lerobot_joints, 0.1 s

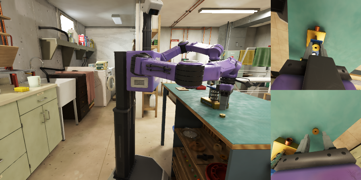R joints 84 43 97 100 -56 -114 -60, 508 -157 64, -1 0 -100, -43 -90 0, 44. L joints 123 28 64 98 90 93 -35, 489 86 148, 0 0 -100, 92 39 0, 25. Torso joints 742. Base. Camera 260 -957 307, -28 93 -22, 96 29 0
{"right_j1.pos": 83.9, "right_j2.pos": 42.7, "right_j3.pos": 96.6, "right_j4.pos": 100.0, "right_j5.pos": -55.9, "right_j6.pos": -114.4, "right_j7.pos": -59.9, "right_grip.pos": 47, "left_j1.pos": 123.2, "left_j2.pos": 28.2, "left_j3.pos": 63.5, "left_j4.pos": 98.0, "left_j5.pos": 90.1, "left_j6.pos": 93.3, "left_j7.pos": -35.0, "left_grip.pos": 27, "t1.pos": 741.7, "forward.pos": 0.0, "left.pos": 0.0, "turn_left.pos": 0.0}

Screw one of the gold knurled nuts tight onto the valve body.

{"right_j1.pos": 84.0, "right_j2.pos": 42.6, "right_j3.pos": 96.6, "right_j4.pos": 100.0, "right_j5.pos": -55.9, "right_j6.pos": -114.4, "right_j7.pos": -59.8, "right_grip.pos": 47, "left_j1.pos": 123.2, "left_j2.pos": 28.4, "left_j3.pos": 63.5, "left_j4.pos": 98.1, "left_j5.pos": 89.9, "left_j6.pos": 93.4, "left_j7.pos": -74.1, "left_grip.pos": 0, "t1.pos": 741.7, "forward.pos": 0.1, "left.pos": 0.0, "turn_left.pos": 0.0}
